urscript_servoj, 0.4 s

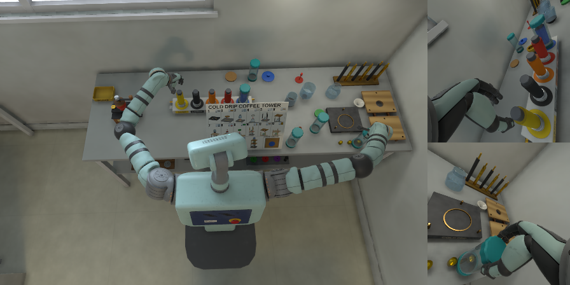R joints 31 108 -64 62 134 -32 14, 374 -782 146, 0 0 -100, 72 -69 0, 53, tips 13 7 105, 18 72 105, 4 73 105. L joints 77 55 -49 78 99 -76 25, 651 193 213, 0 0 -100, -83 56 0, 40, tips 13 -13 105, 18 -66 105, 4 -65 105. Torso joints 205. Base. Camera -201 21 1419, 40 -1 -92, -3 -100 -1
servoj([0.5461, 1.8871, -1.1136, 1.0894, 2.3321, -0.5552, 0.2386]) # right
rq_move(87) # right
set_thumb([0.013, 0.007, 0.105]) # right
set_index([0.018, 0.072, 0.105]) # right
set_middle([0.004, 0.073, 0.105]) # right
servoj([1.3482, 0.9518, -0.8563, 1.3664, 1.7336, -1.3263, 0.4316]) # left
rq_move(128) # left
set_thumb([0.013, -0.013, 0.105]) # left
set_index([0.018, -0.066, 0.105]) # left
set_middle([0.004, -0.065, 0.105]) # left
set_torso([0.205])
set_base([0.000, 0.000, 0.0000])

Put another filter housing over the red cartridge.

servoj([0.5844, 1.9673, -1.0717, 1.0988, 2.3932, -0.6803, 0.2204]) # right
rq_move(136) # right
set_thumb([0.014, 0.021, 0.104]) # right
set_index([0.018, 0.061, 0.105]) # right
set_middle([0.004, 0.065, 0.105]) # right
servoj([1.3473, 0.9529, -0.8558, 1.3673, 1.7339, -1.3258, 0.4311]) # left
set_index([0.018, -0.066, 0.106]) # left
set_base([0.000, 0.000, 0.0004])
